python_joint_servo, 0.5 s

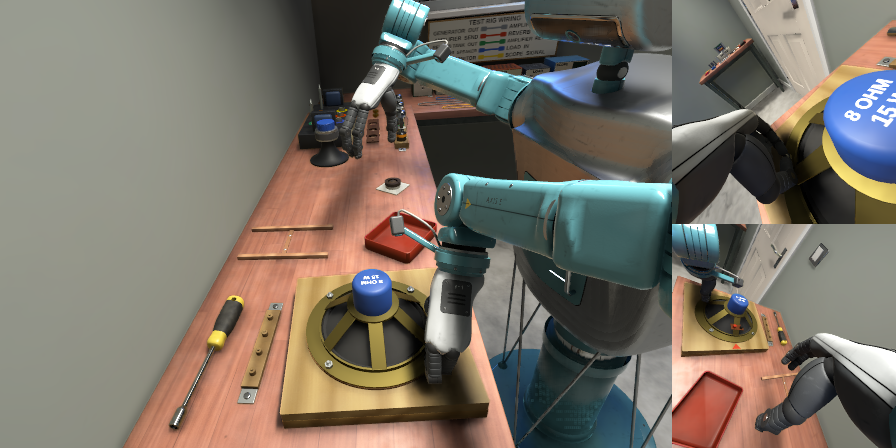R joints 124 50 -72 123 94 -83 43, 458 -136 1063, 0 0 -100, 83 56 0, 81, tips 15 -1 124, 21 94 126, 4 95 126. L joints 132 37 -119 130 83 -96 165, 456 218 876, 10 -12 -99, -28 -95 9, 0, tips 17 -36 106, 19 -56 108, 7 -44 63. Torso joints 177. Base. Camera 575 529 1310, -3 -85 -53, -99 10 -10
right.servo_j([2.161, 0.879, -1.257, 2.142, 1.637, -1.441, 0.744])
right.gripper.move(0.081)
right.move_thumb(0.015, -0.001, 0.124)
right.move_index(0.021, 0.094, 0.126)
right.move_middle(0.004, 0.095, 0.126)
left.servo_j([2.302, 0.647, -2.080, 2.273, 1.446, -1.668, 2.873])
left.gripper.move(0.000)
left.move_thumb(0.017, -0.036, 0.106)
left.move_index(0.019, -0.056, 0.108)
left.move_middle(0.007, -0.044, 0.063)
torso.move(0.177)
base.move(0.000, 0.000, 0.000)

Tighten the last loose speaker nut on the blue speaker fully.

right.servo_j([2.160, 0.879, -1.257, 2.141, 1.637, -1.441, 0.744])
right.move_thumb(0.015, -0.002, 0.124)
right.move_index(0.021, 0.095, 0.126)
right.move_middle(0.004, 0.096, 0.125)
left.servo_j([2.333, 0.604, -2.133, 2.292, 1.371, -1.655, 2.583])
left.move_thumb(0.019, -0.045, 0.101)
left.move_index(0.021, -0.047, 0.103)
